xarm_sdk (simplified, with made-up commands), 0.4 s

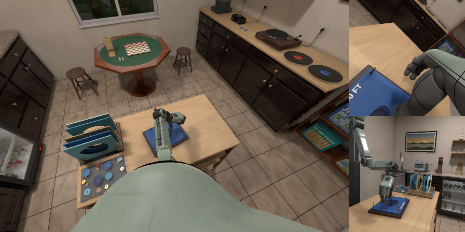R 660 -111 102, -1 -6 -100, 41 -91 5, 76, tips 19 8 149, 31 103 150, 8 104 150, -14 49 79. Base. Camera 102 -11 972, 59 -9 -80, -15 -99 0
arm.set_servo_cartesian([660.4, -111.2, 102.5, 177.0, 1.7, 23.9])
arm.set_gripper_position(558)
arm.move_thumb(19.4, 8.5, 148.7)
arm.move_index(30.8, 103.0, 149.8)
arm.move_middle(8.2, 103.5, 149.9)
arm.move_ring(-13.6, 48.9, 78.7)
base.move(0.0, 0.0, 0.0)

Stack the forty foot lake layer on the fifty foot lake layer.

arm.set_servo_cartesian([659.8, -103.1, 105.3, 177.1, 1.8, 25.4])
arm.set_gripper_position(519)
arm.move_thumb(19.4, 12.4, 148.7)
arm.move_index(30.8, 98.9, 149.8)
arm.move_middle(8.2, 100.0, 149.9)
arm.move_ring(-13.6, 49.0, 79.0)
